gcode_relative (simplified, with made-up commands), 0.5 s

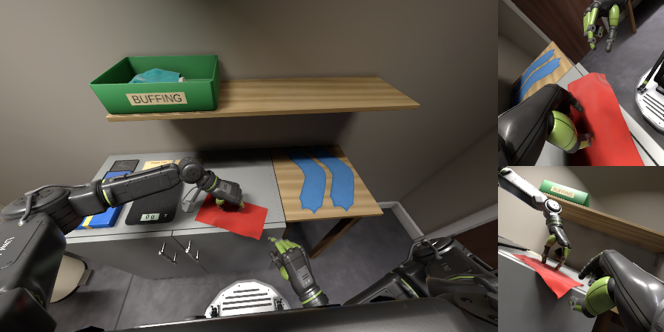R 249 -90 827, 71 42 -57, 60 6 80, 21, tips 15 22 124, 15 71 125, 6 44 74, -10 40 66, -21 39 60. L 392 32 824, 1 -1 -100, 16 99 -1, 26, tips 15 -18 125, 15 -75 126, 7 -43 74, -10 -40 66, -21 -39 60. Base. Camera 100 -7 1380, 67 -5 -74, -8 -100 0

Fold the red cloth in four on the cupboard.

T1 G91 G1 X0.0 Y0.0 Z0.0 A0.0 B0.0 C0.0 S20.9
T2 G91 G1 X-8.2 Y-0.4 Z-0.1 A1.0 B0.1 C-11.0 S25.8
